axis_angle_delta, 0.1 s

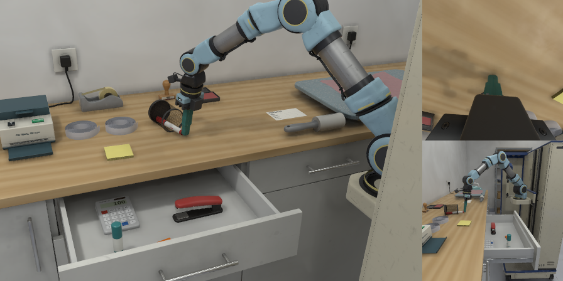R 504 -663 919, 6 -17 -98, 94 34 0, 0. Camera 947 575 1537, -35 -82 -44, -92 39 2

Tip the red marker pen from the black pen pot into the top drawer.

position: 0.5 0.5 2.1; rotation: -0.92 -0.31 -0.22 3.5
